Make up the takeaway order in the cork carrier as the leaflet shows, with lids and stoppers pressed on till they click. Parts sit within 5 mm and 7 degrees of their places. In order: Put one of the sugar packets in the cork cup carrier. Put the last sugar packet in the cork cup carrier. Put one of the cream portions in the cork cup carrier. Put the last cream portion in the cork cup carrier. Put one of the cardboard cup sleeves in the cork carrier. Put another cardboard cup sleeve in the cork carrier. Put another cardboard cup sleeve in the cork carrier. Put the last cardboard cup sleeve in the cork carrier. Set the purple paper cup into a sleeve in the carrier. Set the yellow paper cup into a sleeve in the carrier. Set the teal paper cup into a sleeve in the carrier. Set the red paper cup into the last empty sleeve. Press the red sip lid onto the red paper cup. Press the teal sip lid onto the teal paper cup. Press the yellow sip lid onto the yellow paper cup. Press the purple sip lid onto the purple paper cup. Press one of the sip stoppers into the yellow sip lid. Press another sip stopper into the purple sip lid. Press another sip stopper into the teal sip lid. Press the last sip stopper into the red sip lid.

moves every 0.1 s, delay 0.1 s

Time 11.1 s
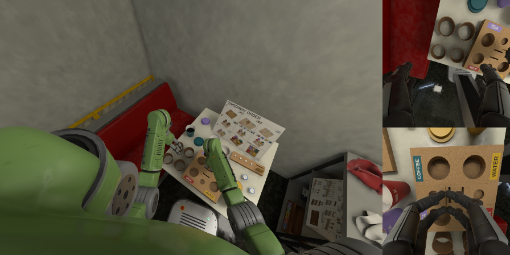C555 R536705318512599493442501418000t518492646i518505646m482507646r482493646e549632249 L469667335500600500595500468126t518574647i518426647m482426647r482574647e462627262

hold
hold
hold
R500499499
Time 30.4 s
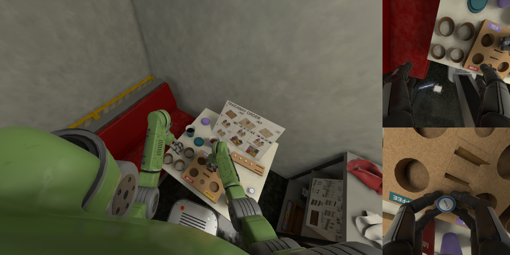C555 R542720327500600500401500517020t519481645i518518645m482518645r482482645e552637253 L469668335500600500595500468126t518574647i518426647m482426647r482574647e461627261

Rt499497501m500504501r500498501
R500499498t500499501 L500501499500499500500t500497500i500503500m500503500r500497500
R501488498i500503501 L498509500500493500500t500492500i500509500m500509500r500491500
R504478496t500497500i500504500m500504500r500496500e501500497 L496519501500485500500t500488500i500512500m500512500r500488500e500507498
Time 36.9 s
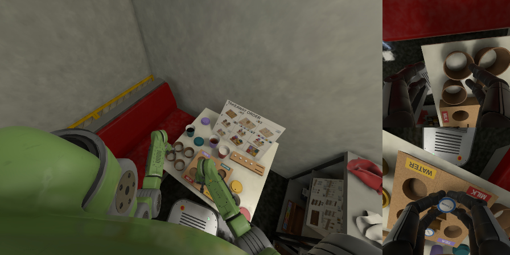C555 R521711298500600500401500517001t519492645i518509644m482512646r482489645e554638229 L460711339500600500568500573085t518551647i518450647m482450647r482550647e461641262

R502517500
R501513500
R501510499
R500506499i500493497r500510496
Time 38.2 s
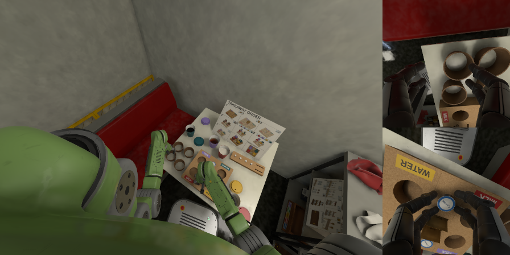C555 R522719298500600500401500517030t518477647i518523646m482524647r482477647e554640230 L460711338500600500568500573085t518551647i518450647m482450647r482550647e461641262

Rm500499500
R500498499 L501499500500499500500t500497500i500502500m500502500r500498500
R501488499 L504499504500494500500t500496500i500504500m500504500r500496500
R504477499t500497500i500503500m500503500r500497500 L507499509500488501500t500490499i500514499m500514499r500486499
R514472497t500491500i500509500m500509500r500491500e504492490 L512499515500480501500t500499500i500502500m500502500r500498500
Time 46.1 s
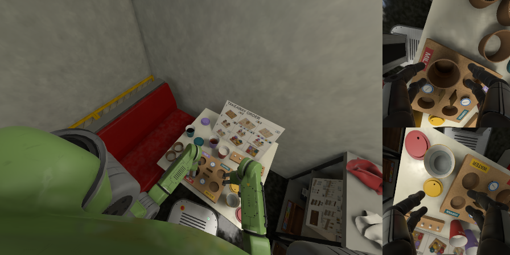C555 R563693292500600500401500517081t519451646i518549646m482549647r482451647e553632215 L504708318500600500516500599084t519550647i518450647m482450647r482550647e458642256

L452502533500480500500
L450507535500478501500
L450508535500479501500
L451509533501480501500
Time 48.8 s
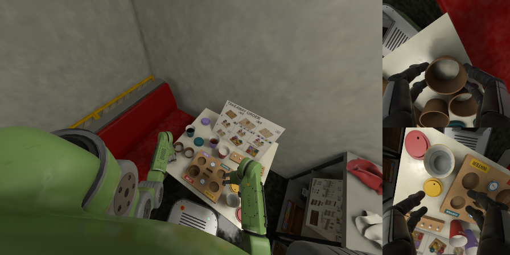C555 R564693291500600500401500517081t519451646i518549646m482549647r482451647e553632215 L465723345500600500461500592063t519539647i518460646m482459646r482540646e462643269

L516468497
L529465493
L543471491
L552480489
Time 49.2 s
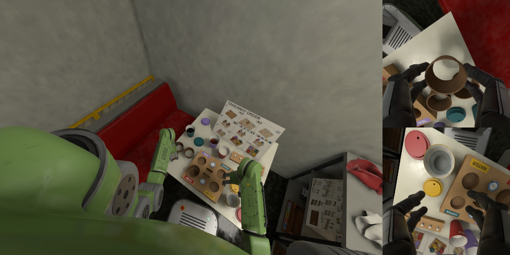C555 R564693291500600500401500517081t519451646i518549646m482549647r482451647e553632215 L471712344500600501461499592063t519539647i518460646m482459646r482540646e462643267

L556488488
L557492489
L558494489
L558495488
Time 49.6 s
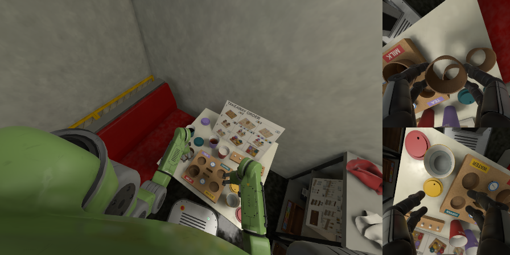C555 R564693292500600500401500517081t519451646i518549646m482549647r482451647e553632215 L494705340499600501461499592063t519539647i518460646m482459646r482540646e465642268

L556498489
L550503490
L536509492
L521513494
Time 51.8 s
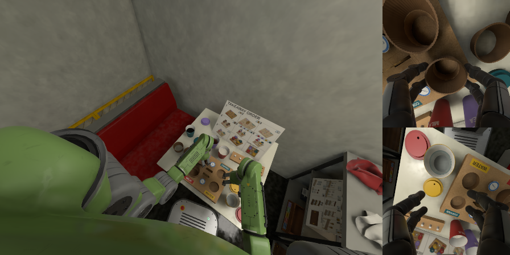C555 R563693292500600500401500517081t519451646i518549646m482549647r482451647e553632215 L522715335500600500461500592069t519542647i518457647m482456647r482543647e474642276

Lm500496500
Li500498500
hold
R499498500 L500498499
R499491503 L500489499
R498482507 L498478500t500503500i500497500m500498500r500503500
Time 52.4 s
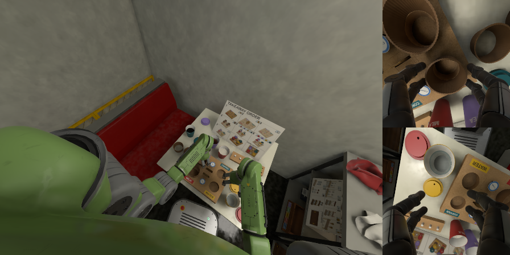C555 R563693292500600500401500517081t519451646i518549646m482549647r482451647e553632215 L522715335500600500461500592080t519548647i518452647m482452647r482548647e474642276

R497471512 L489467504
R496463515 L479462508500501500500m500498500
R496459517 L468460513
R495461517 L460461517499502500500
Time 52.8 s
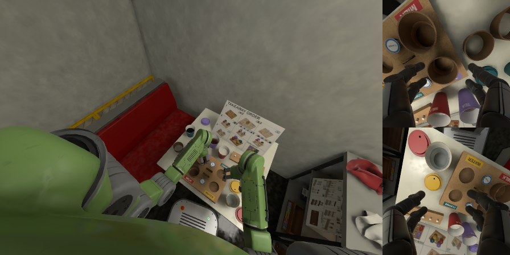C555 R562682296500600501401500517081t519451646i518549646m482549647r482451647e553629220 L518703337500600501461500592085t519550647i518450647m482450647r482550647e472641274

R496469513 L457463519499502501500
R498479508 L456464519500502501500
R499489503 L455464519500502501500
Re500493502 L456464519500503501500e497494507
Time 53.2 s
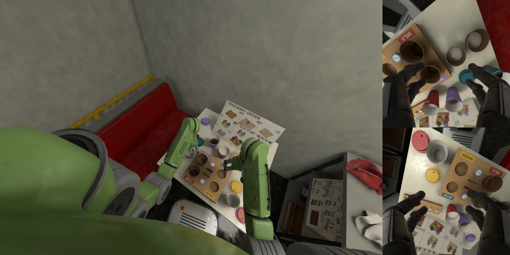C555 R561669302500600500401500517081t519451646i518549646m482549647r482451647e555625227 L501687344501600500464500593085t519550647i518450647m482450647r482550647e468638275

L457465518
R500500499 L460467517499502501500
L468474514499502501500
L478482509
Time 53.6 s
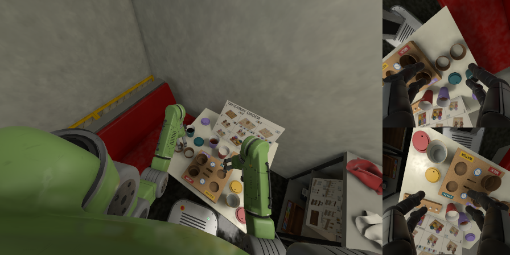C555 R561668302500600500401500517081t519451646i518549646m482549647r482451647e555623228 L483672352501600501467500594085t519550647i518450647m482450647r482550647e466633280

L488490504
hold
hold
hold
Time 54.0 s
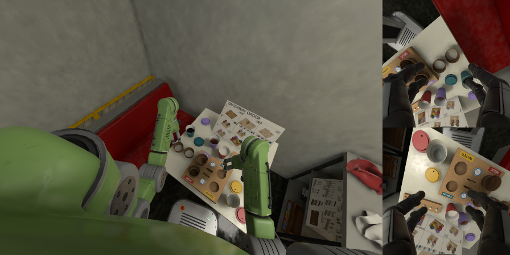C555 R561668302500600500401500517081t519451646i518549646m482549647r482451647e555623227 L477668354501600500468500595085t519550647i518450647m482450647r482550647e465630282

hold
B500500499
B498504492
B494510478
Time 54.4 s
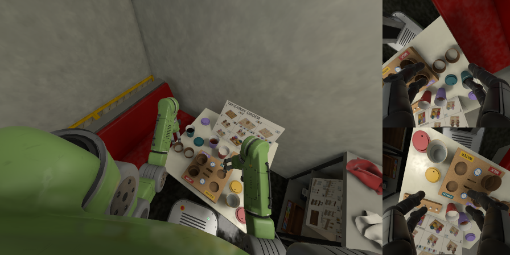C555 R561668302500600500401500517081t519451646i518549646m482549647r482451647e555623228 L477668354500600500468500595085t519550647i518450647m482450647r482550647e465630282

B489518461
B485524447
B483529436
B482532430
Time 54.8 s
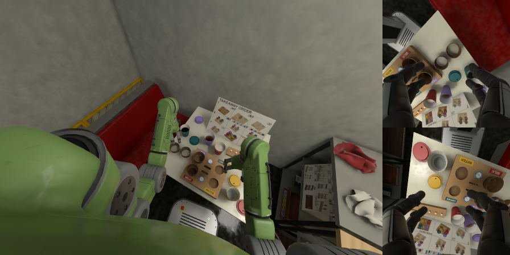C555 R561668302500600500401500517081t519451646i518549646m482549647r482451647e555623228 L476668354500600500468500595085t519550647i518450647m482450647r482550647e464630281

B481534428
B482532430
B484529435
B486525445
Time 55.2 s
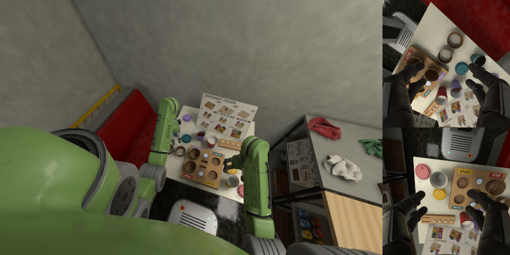C555 R562668303500600500401500517081t519451646i518549646m482549647r482451647e557623230 L477668355500600500468500595085t519550647i518450647m482450647r482550647e466630283

B489519459
B493511475
hold
hold
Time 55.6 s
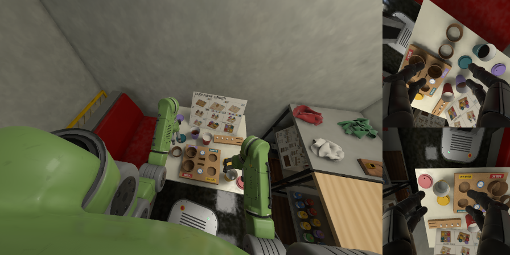C555 R562667303500600500401500517081t519451646i518549646m482549647r482451647e556623228 L478668354500600500468500595085t519550647i518450647m482450647r482550647e466630283

hold
hold
hold
hold
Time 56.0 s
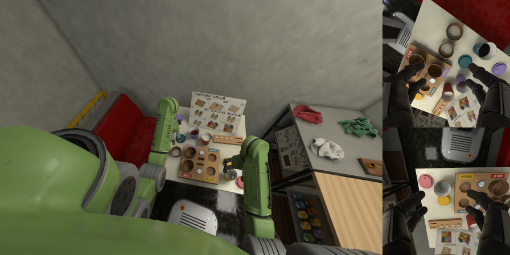C555 R561668302500600500401500517081t519451646i518549646m482549647r482451647e554623227 L477668354500600500468500595085t519550647i518450647m482450647r482550647e464630282

hold
hold
hold
hold
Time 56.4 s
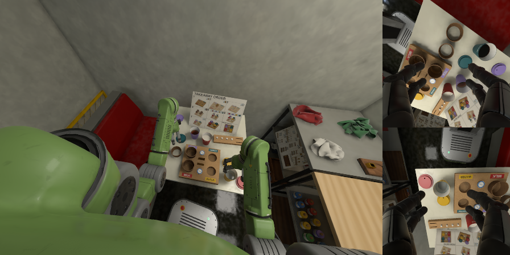C555 R561668302500600500401500517081t519451646i518549646m482549647r482451647e555623228 L477668354500600500468500595085t519550647i518450647m482450647r482550647e465630282

R501501499 L501500499
R500505499e500506500 L500505499e500506500
R499513499e500514500 L499513499e500514500
R499521499e500521500 L499521499e500521500
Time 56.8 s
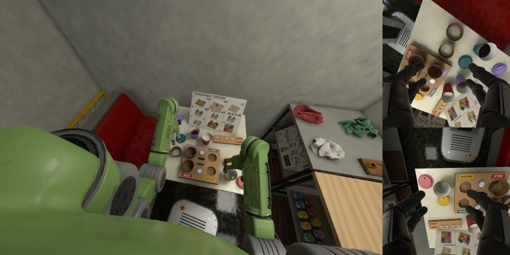C555 R561668302500600500401500517081t519451646i518549646m482549647r482451647e554622227 L477668354500600500468500595085t519550647i518450647m482450647r482550647e465629282

R500527499e500525500 L500526499e500525500
R500527499e500525500 L500527499e500526500
R500524499e500524500 L500524499e500524500
R500521499e500523500 L500522499e500523500
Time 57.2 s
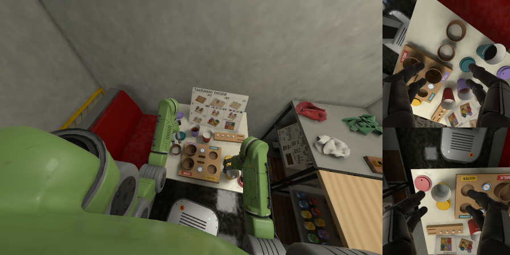C555 R561669302500600500401500517081t519451646i518549646m482549647r482451647e555622227 L477669354500600500468500595085t519550647i518450647m482450647r482550647e465630282

R500520499e500522500 L500520499e500522501
R500515499e500519501 L500514499e500518501
L500506499
hold
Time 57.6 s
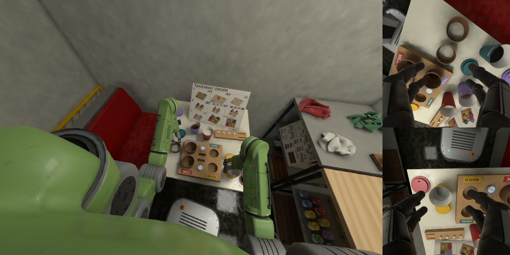C555 R561668302500600500401500517081t519451646i518549646m482549647r482451647e555623227 L477668354500600500468500595085t519550647i518450647m482450647r482550647e465630282

hold
hold
hold
R512500502 L491508499
R527500506 L481517500e495506495
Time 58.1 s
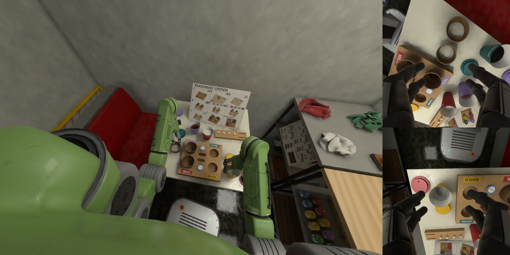C555 R561668302500600500401500517081t519451646i518549646m482549647r482451647e555624228 L477668354500600500468500595085t519550647i518450647m482450647r482550647e465631282

R543500510 L469528501e492510494
R553500512 L461535501e491511492
R559499513 L457539501e491512493
R558498514 L459537501
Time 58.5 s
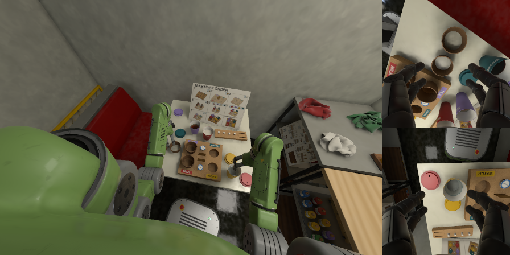C555 R577668307499600500401499517081t519451646i518549646m482549647r482451647e557622234 L465678355500600500468501595085t519550647i518450647m482450647r482550647e462634280

R546499510 L467529500
R532499506 L477520499
R517499502 L488509499
hold
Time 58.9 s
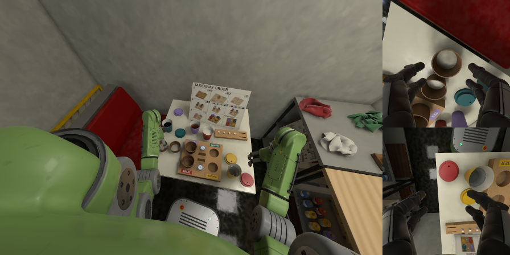C555 R597667311499600500401499517081t519451646i518549646m482549647r482451647e563620244 L451690355501600499468501595085t519551647i518450647m482450647r482550647e459636279

hold
L500500499
hold
hold
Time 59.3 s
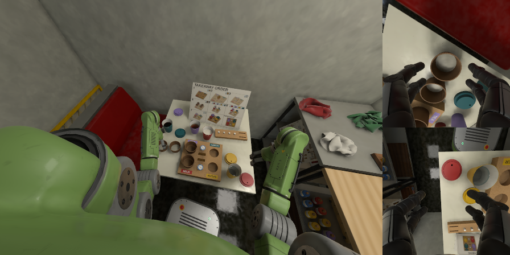C555 R598667312500600500401500517081t519451646i518549646m482549647r482451647e563620245 L450691355500600500468500595085t519551647i518450647m482450647r482550647e459636279

R499500500
R499500500
hold
R500500499
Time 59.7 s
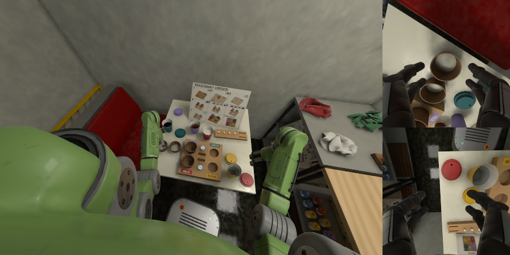C555 R598667312500600500401500517081t519451646i518549646m482549647r482451647e563620245 L450691355500600500468500595085t519551647i518450647m482450647r482550647e459636279

hold
hold
L500510499
L500520498
L500522498
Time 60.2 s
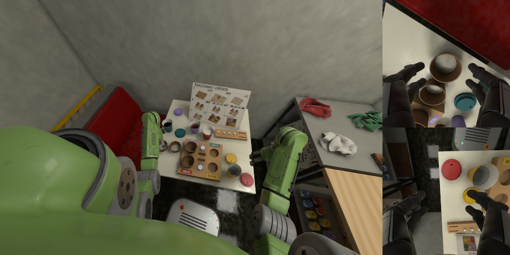C555 R598667312500600500401500517081t519451646i518549646m482549647r482451647e563620245 L450694355500600500468500595085t519551647i518450647m482450647r482550647e459637279

L500518499t500496500i500503500m500503500r500497500
L500514499t500490500i500508500m500508500r500492500
L500509499t500487500i500512500m500512500r500488500
L500504499t500491500i500511500m500511500r500489500
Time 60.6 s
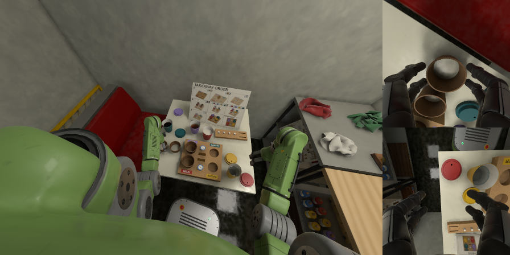C555 R598667312500600500401500517081t519451646i518549646m482549647r482451647e563620245 L451702355500600500468500595075t519544647i518454647m482454647r482546647e459638278

Lt500495500i500505500m500505500r500495500
Lt500499500
Lt500495499i500508499m500509499r500491499
Lt500491498i500515498m500515498r500485498
Lt500489499i500516498m500517498r500483498
L500498499t500490499
L501488499
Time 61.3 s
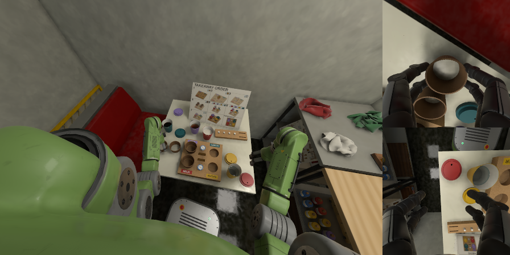C555 R598667312500600500401500517081t519451646i518549646m482549647r482451647e563620245 L451702355500600500468500595064t519539646i518460646m482459646r482541646e459639278

L503475498
L511462494
L522456489
L537462483
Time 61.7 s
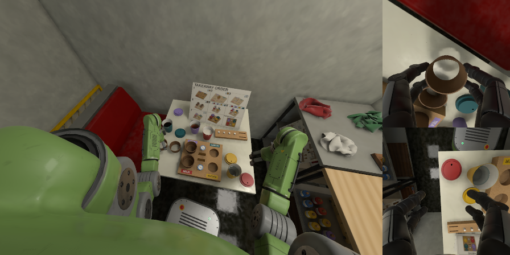C555 R598667312500600500401500517081t519451646i518549646m482549647r482451647e564620244 L453693354500600500468500595063t519539647i518460646m482459646r482541646e460637277

L548474478
L554486475
L556493474
L557496473
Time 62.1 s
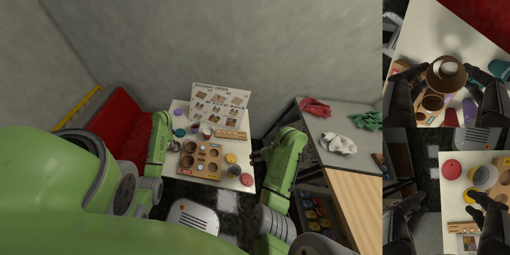C555 R598667312500600500401500517081t519451646i518549646m482549647r482451647e563620245 L471681346499600501468499595063t519539647i518460646m482459646r482541646e462636271

L556497473
L556496473
L557496473
L557496473
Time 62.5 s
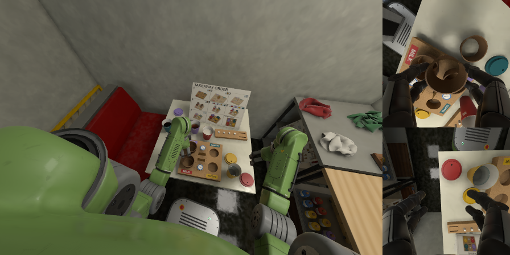C555 R598667312500600500401500517081t519451646i518549646m482549647r482451647e563620245 L494680335499600501468499595063t519539647i518460646m482459646r482541646e464636267

L557496473
L557497473
L556500473
L552508475
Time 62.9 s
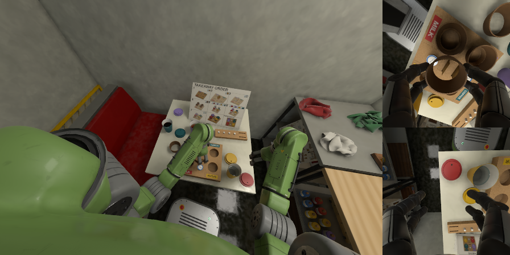C555 R598667312500600500401500517081t519451646i518549646m482549647r482451647e563620245 L518678325499600501468499595063t519539647i518460646m482459646r482541646e469636269

L545517478
L530522485
L514522492
L504514497
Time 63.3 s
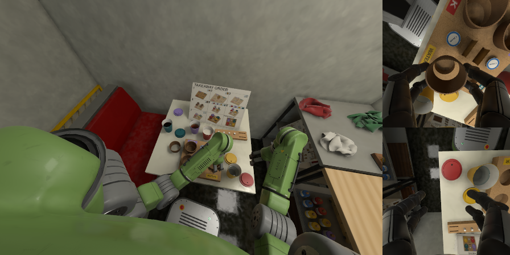C555 R598667312500600500401500517081t519451646i518549646m482549647r482451647e563620245 L536684317499600500468499595063t519539647i518460646m482459646r482541646e476638271

hold
hold
L499500499
L499501499
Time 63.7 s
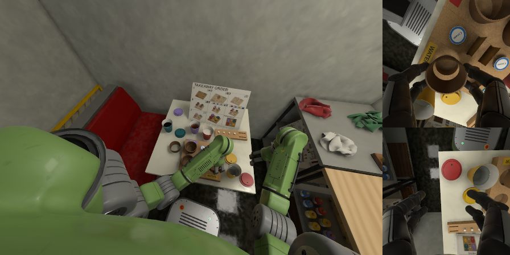C555 R598667312500600500401500517081t519451646i518549646m482549647r482451647e563620245 L537688316500600500468500595063t519539647i518460646m482459646r482541646e476639271

L499507501
L499513502
L500513502
L499510500
